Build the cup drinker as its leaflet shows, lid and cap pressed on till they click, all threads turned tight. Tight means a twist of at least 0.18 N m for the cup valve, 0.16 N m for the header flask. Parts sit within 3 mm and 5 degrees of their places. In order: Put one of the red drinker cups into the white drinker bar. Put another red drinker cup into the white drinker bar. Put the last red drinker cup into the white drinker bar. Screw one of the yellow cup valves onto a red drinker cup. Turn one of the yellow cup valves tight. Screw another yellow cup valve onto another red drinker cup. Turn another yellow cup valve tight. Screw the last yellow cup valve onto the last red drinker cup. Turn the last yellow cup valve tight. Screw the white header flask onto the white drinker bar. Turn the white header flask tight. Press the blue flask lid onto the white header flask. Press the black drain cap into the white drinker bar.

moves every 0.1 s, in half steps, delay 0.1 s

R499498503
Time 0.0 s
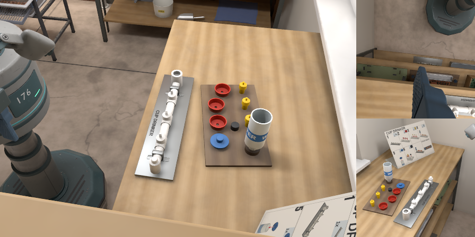C548 R408630358500600501535499594090e366509421

B505501500
B518503500
B533506500
B544508500
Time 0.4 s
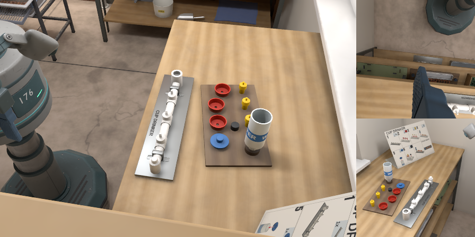C548 R415630357500600501535499594090e374509420

B548508500
B544507500
B532505500
B516503500
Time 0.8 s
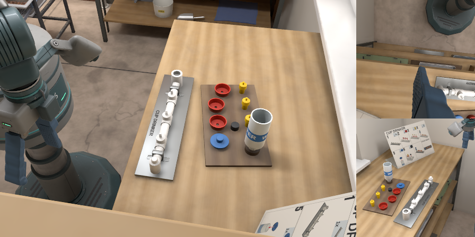C548 R433631353499600501535499594090e389509417

hold
hold
hold
hold
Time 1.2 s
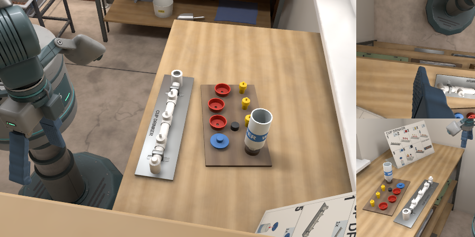C548 R433630353500600501535499594090e392509417

hold
hold
hold
R513506518500494500478
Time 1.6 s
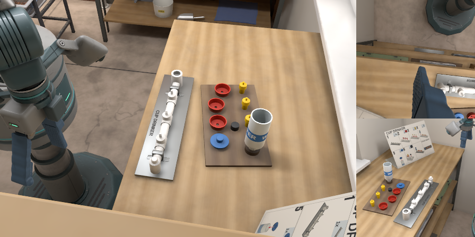C548 R434631353500600501535499594090e393509416

R531514535500486500500
R555526561500474500500
R572536578499466498500
R582542591499460498500
